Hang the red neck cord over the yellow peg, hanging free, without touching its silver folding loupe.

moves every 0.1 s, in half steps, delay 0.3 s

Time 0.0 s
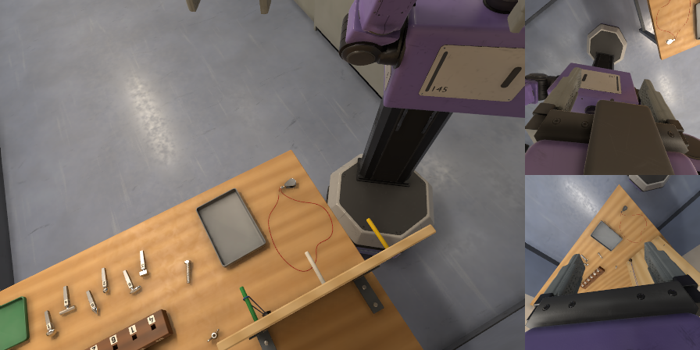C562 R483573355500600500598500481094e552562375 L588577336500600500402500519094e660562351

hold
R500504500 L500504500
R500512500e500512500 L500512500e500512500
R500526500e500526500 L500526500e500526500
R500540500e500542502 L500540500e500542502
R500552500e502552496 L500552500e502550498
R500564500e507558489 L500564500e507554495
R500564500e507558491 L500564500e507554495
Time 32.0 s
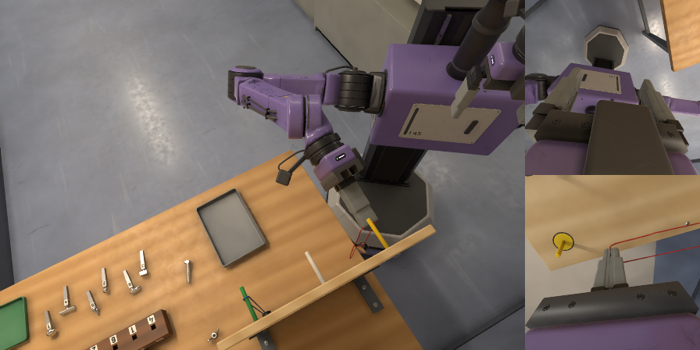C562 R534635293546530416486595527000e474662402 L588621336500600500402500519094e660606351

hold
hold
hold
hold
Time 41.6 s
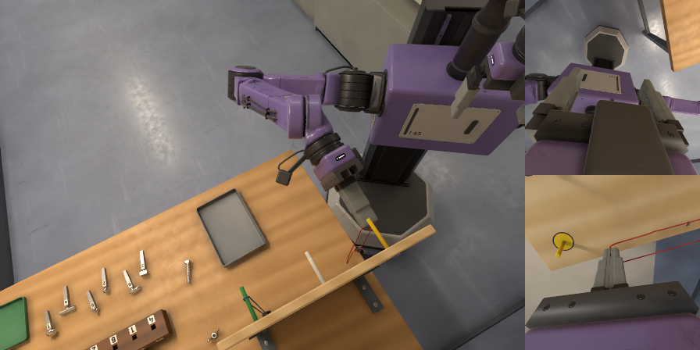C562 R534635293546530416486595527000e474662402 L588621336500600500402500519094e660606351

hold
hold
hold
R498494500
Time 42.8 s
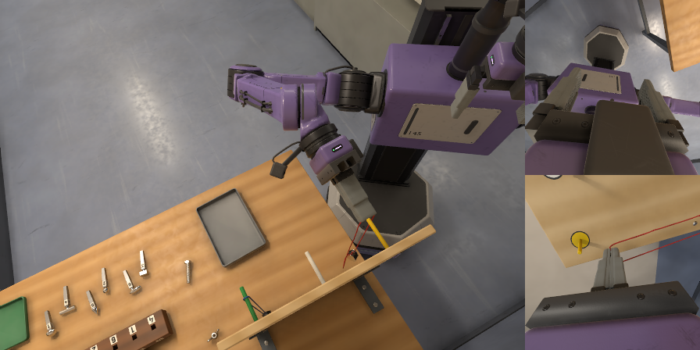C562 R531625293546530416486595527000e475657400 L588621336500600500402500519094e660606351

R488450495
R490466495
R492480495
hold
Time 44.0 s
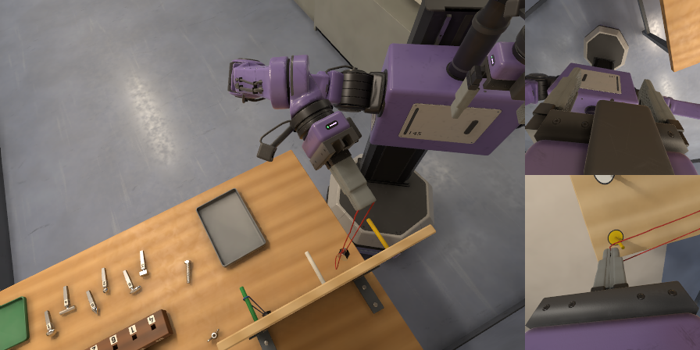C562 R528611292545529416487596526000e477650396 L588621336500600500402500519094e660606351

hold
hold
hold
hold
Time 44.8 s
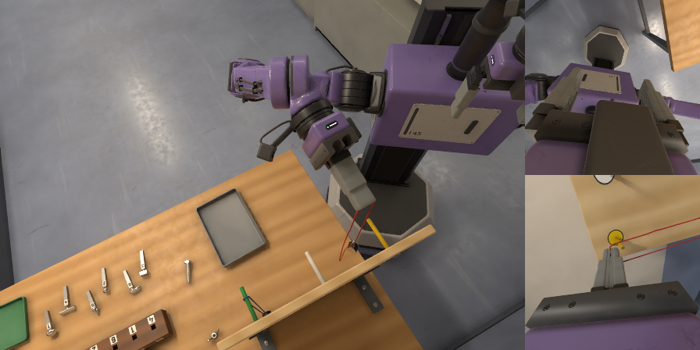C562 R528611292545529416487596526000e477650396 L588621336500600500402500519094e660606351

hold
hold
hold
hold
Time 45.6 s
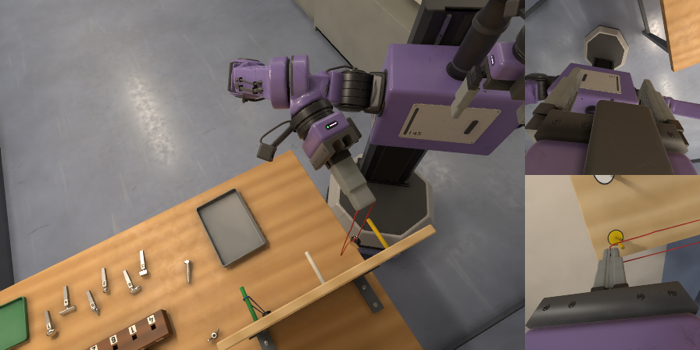C562 R528611292545529416487596526000e477650396 L588621336500600500402500519094e660606351

hold
hold
hold
hold
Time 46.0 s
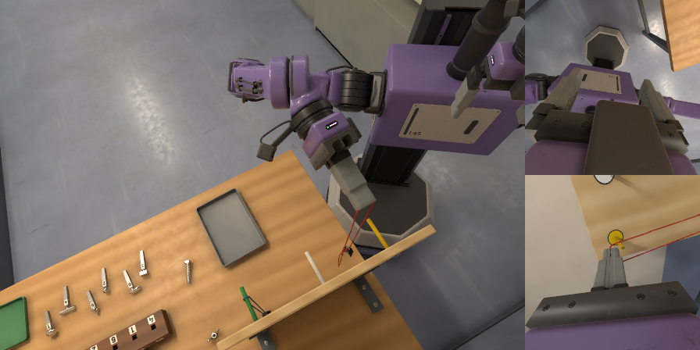C562 R528611292545529416487596526000e477650396 L588621336500600500402500519094e660606351

hold
hold
hold
hold
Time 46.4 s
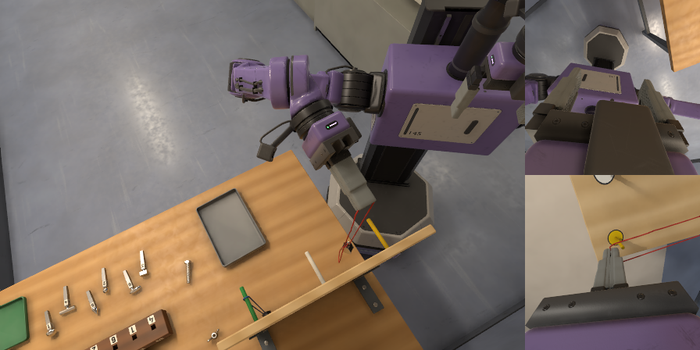C562 R528611292545529416487596526000e477650396 L588621336500600500402500519094e660606351

hold
hold
hold
hold
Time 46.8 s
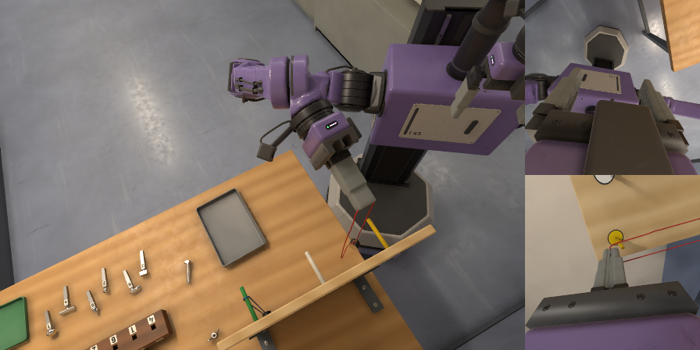C562 R528611292545529416487596526000e477650396 L588621336500600500402500519094e660606351

hold
hold
hold
hold
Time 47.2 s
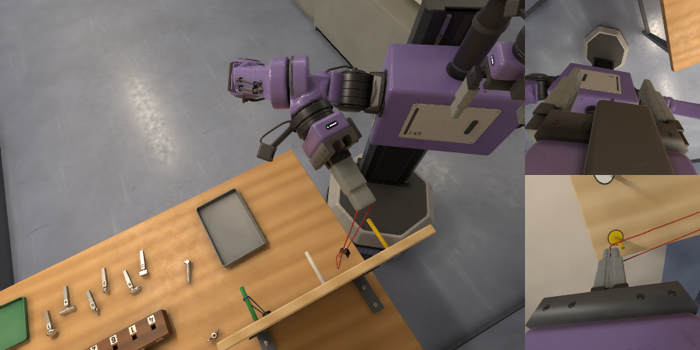C562 R528611292545529416487596526000e477650396 L588621336500600500402500519094e660606351

hold
hold
hold
hold
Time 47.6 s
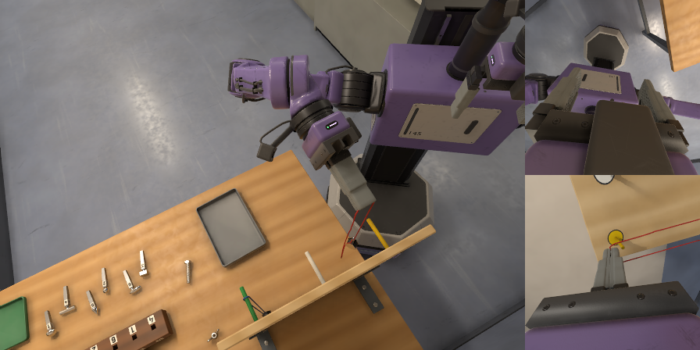C562 R528611292545529416487596526000e477650396 L588621336500600500402500519094e660606351

hold
hold
hold
hold
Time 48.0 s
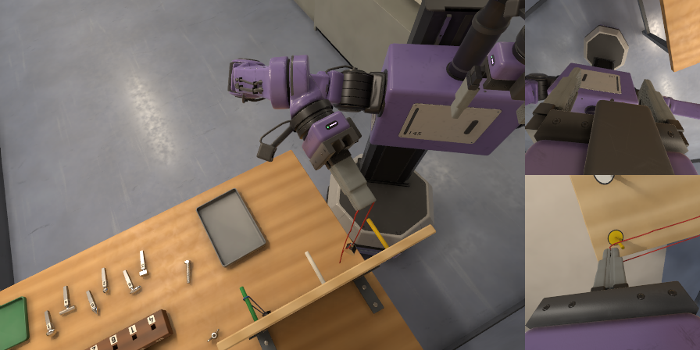C562 R528611292545529416487596526000e477650396 L588621336500600500402500519094e660606351

hold
hold
hold
hold
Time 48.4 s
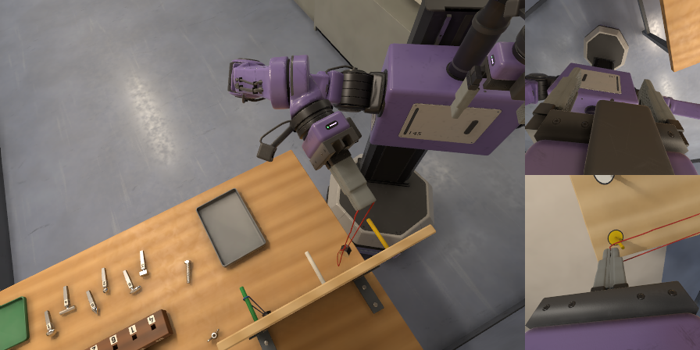C562 R528611292545529416487596526000e477650396 L588621336500600500402500519094e660606351

hold
hold
hold
hold
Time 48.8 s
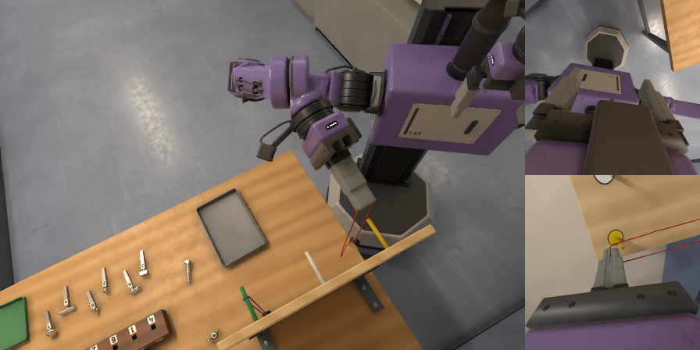C562 R528611292545529416487596526000e477650396 L588621336500600500402500519094e660606351

hold
hold
hold
R500500498
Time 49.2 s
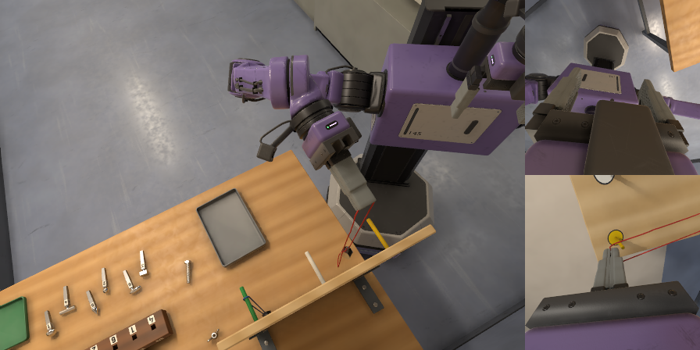C562 R528611292545529416487596526000e477650396 L588621336500600500402500519094e660606351

R503502494500498500500
R503504490
R505506487502498502500
R506506485
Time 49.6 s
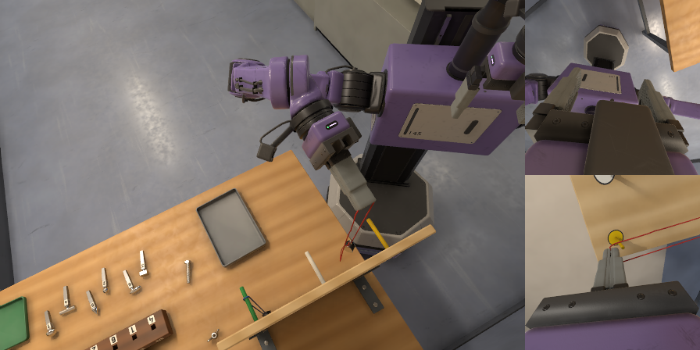C562 R528611292545529416487596526000e477650396 L588621336500600500402500519094e660606351

R506506485
R506506485
R504504484
R504502484
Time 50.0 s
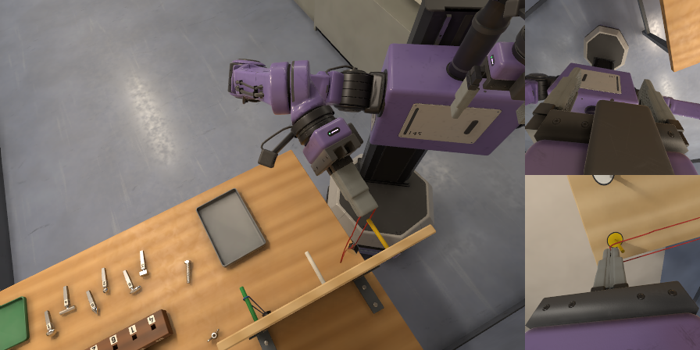C562 R529613289546530417485595527000e478649394 L588621336500600500402500519094e660606351

R507500487
R522500498
R537500512
R538504518
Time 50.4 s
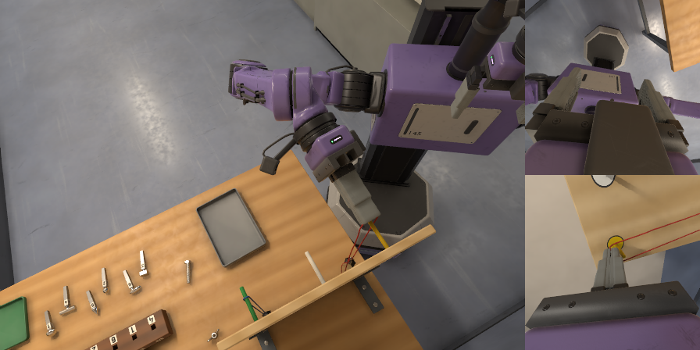C562 R530613287546530417485595527000e478648393 L588621336500600500402500519094e660606351

R530512517
R517526512
R505540507
R500550504
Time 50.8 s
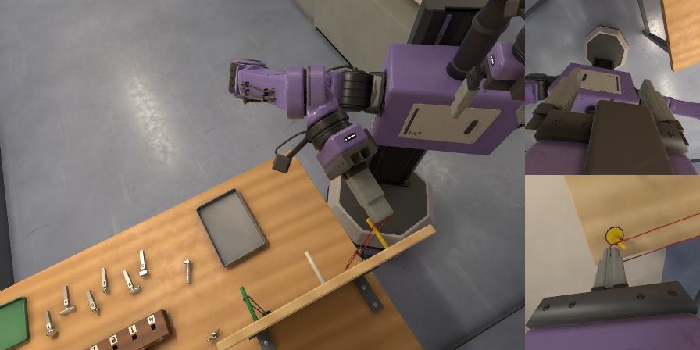C562 R535614288546530416485595526000e478648393 L588621336500600500402500519094e660606351

R498554504
R499556506
R497556506
R497556506
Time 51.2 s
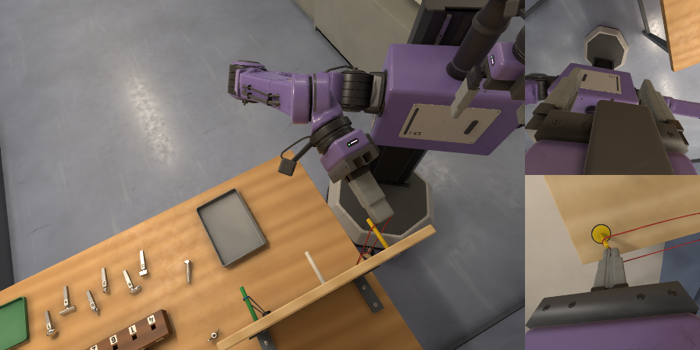C562 R536621289546530416485595527000e477652396 L588621336500600500402500519094e660606351

R497554506
R499546506
R500532504
R500518502
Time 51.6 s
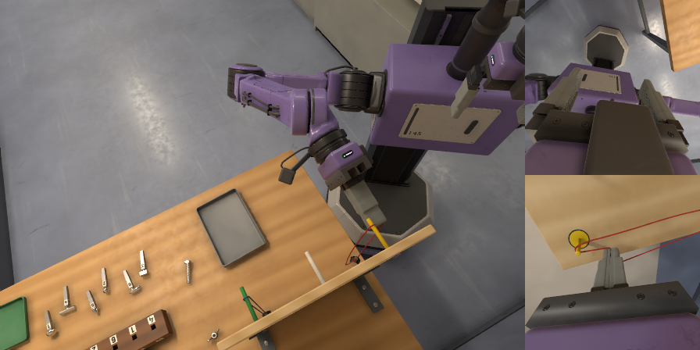C562 R535631290546530416485595526000e475657399 L588621336500600500402500519094e660606351

hold
hold
hold
hold
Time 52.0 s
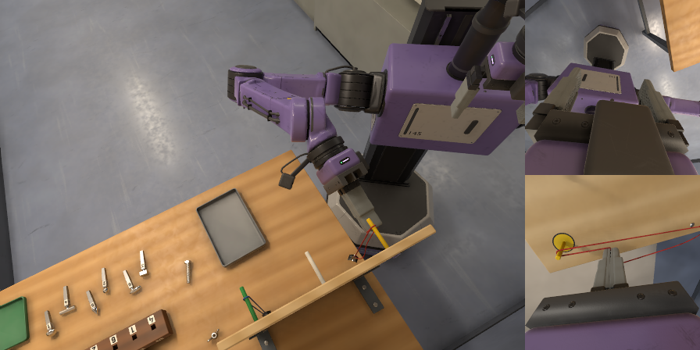C562 R535635291546530416485595526000e475660400 L588621336500600500402500519094e660606351

hold
hold
hold
hold
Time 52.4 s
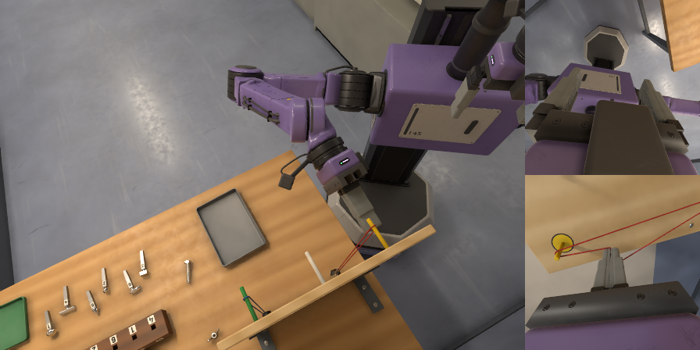C562 R535635291546530416485595527000e475660400 L588621336500600500402500519094e660606351

hold
hold
hold
hold
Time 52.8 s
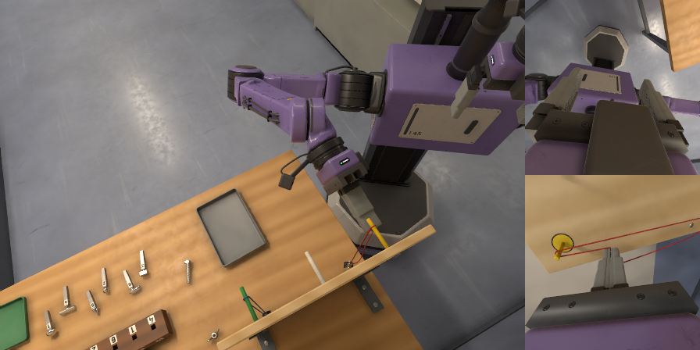C562 R535635291546530416485595527000e475660400 L588621336500600500402500519094e660606351

hold
hold
hold
hold
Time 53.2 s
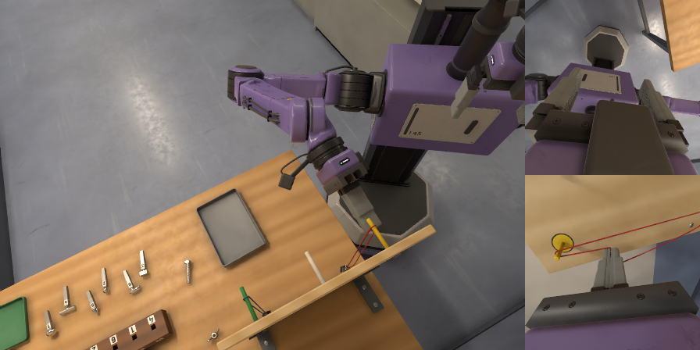C562 R535635291546530416485595527000e475660400 L588621336500600500402500519094e660606351

hold
hold
hold
hold
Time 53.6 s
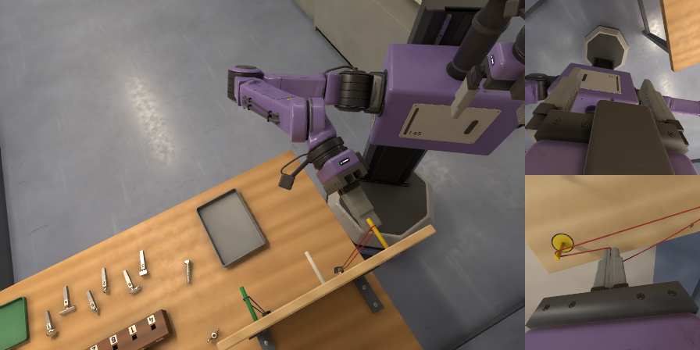C562 R535635291546530416485595527000e475660400 L588621336500600500402500519094e660606351

hold
hold
hold
hold
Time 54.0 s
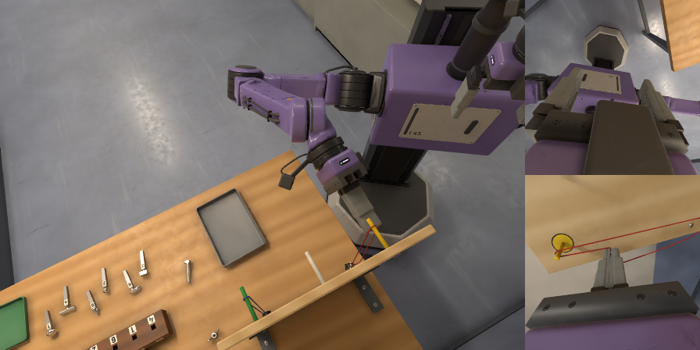C562 R535635291546530416485595527000e475660400 L588621336500600500402500519094e660606351

hold
hold
hold
hold
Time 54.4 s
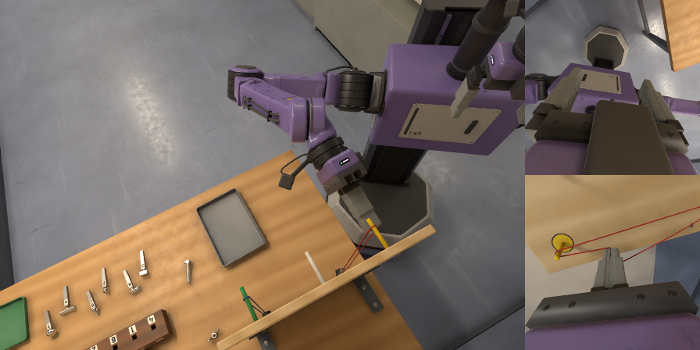C562 R535635291546530416485595527000e475660400 L588621336500600500402500519094e660606351

hold
hold
hold
hold
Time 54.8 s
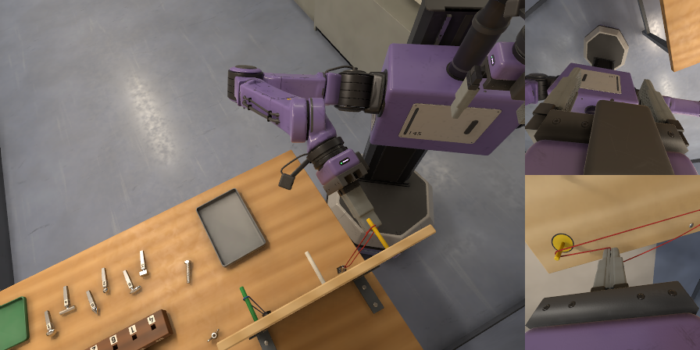C562 R535635291546530416485595527000e475660400 L588621336500600500402500519094e660606351

hold
hold
hold
hold
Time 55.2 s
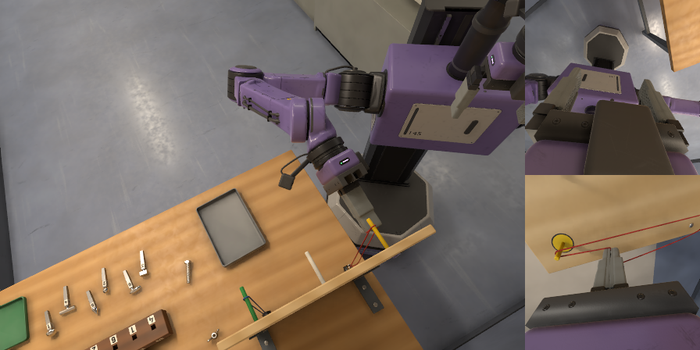C562 R535635291546530416485595527000e475660400 L588621336500600500402500519094e660606351

hold
hold
hold
hold
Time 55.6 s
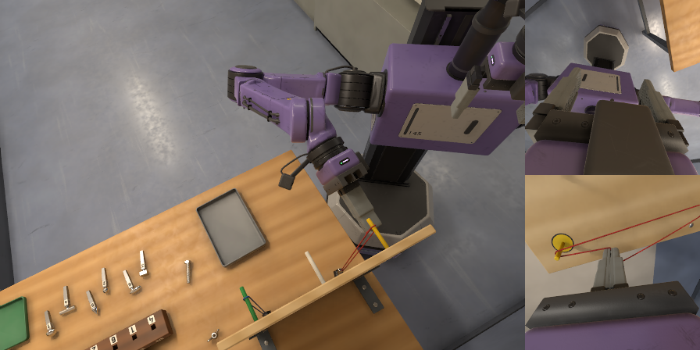C562 R535635291546530416485595527000e475660400 L588621336500600500402500519094e660606351

R500500500500500500514
hold
R500500500500500500503
R497498508
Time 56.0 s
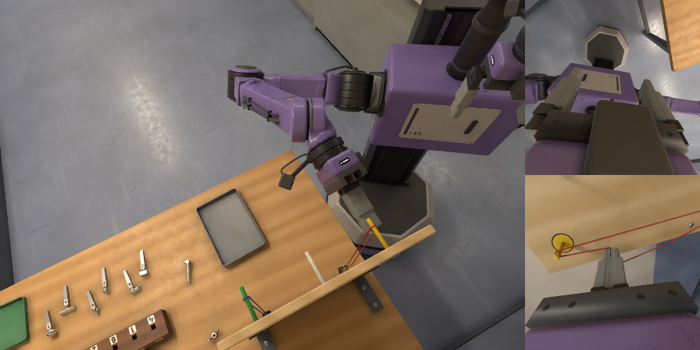C562 R535635291546530416485595527013e475660400 L588621336500600500402500519094e660606351

R492494517500500500510
R480488538
R468482559500500500514
R458478578
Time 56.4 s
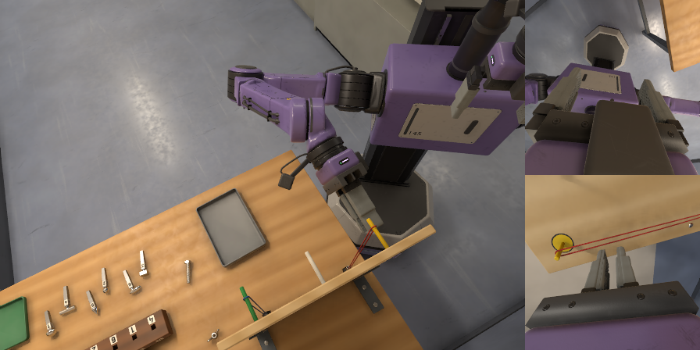C562 R535635292546530416485595526026e474660401 L588621336500600500402500519094e660606351

R454476588500500500514
R454476592
R454476592500498500506
R459480580
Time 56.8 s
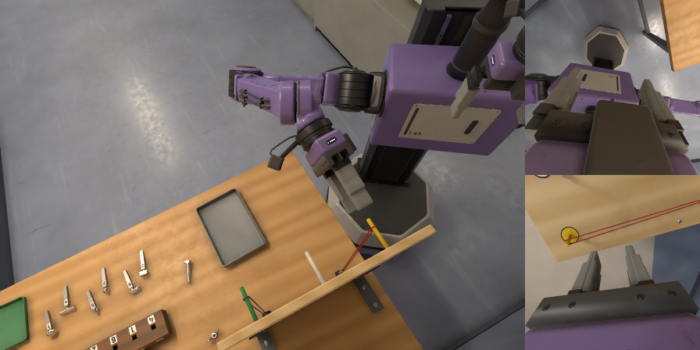C562 R529631303546530416486595526054e474667408 L588621336500600500402500519094e660606351

R467484563
R480490538502500500500
hold
hold
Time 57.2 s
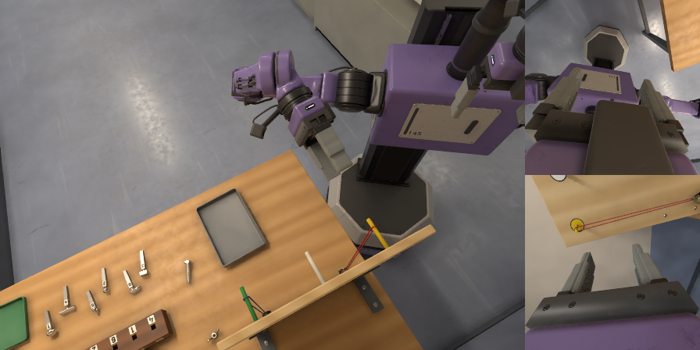C562 R522628317546529416486596526060e474675414 L588621336500600500402500519094e660606351

hold
hold
hold
hold
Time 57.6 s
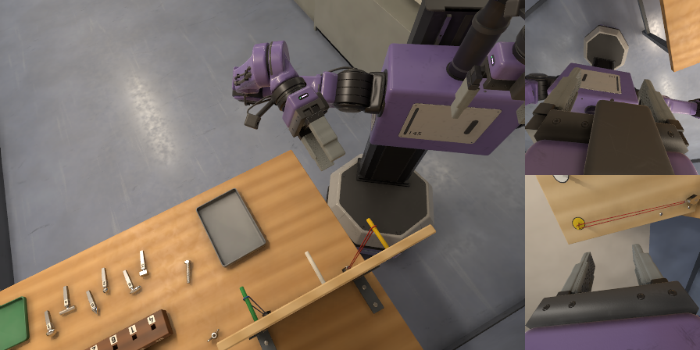C562 R521627319546530416486595527060e475676414 L588621336500600500402500519094e660606351

hold
hold
hold
hold
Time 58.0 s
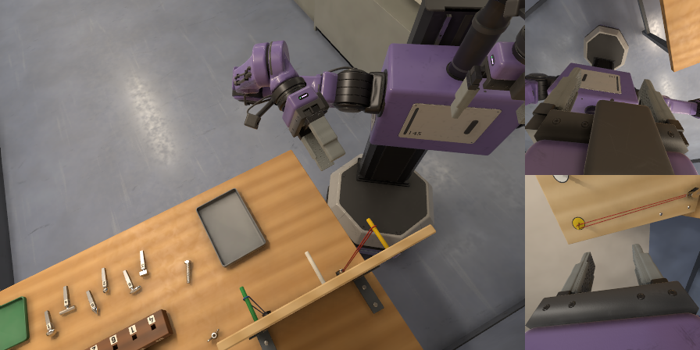C562 R521627319546530417486595527060e475676414 L588621336500600500402500519094e660606351

hold
hold
hold
hold
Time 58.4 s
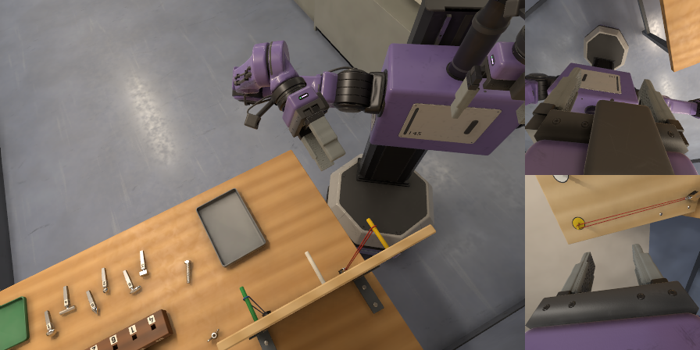C562 R521627319546530417486595527060e475676414 L588621336500600500402500519094e660606351

hold
hold
hold
hold
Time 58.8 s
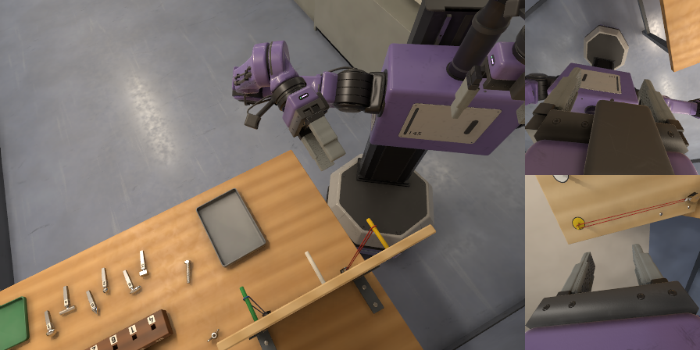C562 R521627319546530417486595527060e475676414 L588621336500600500402500519094e660606351

hold
hold
hold
hold
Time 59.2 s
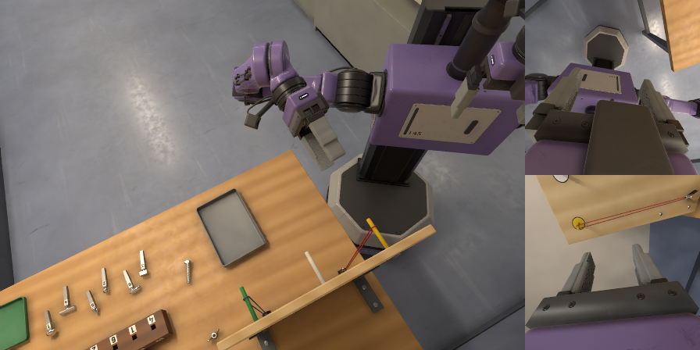C562 R521627319546530417486595527060e475676414 L588621336500600500402500519094e660606351

hold
hold
hold
hold
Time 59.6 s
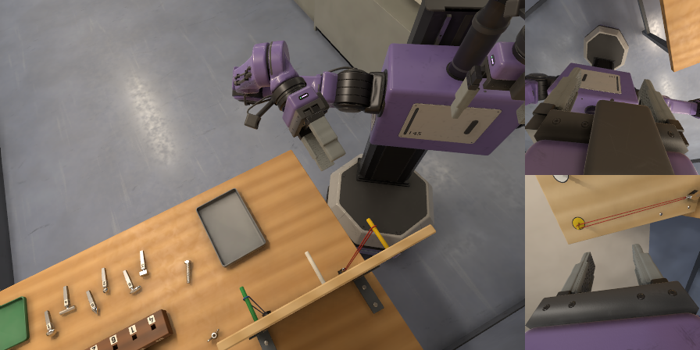C562 R521627319546530417486595527060e475676414 L588621336500600500402500519094e660606351

done
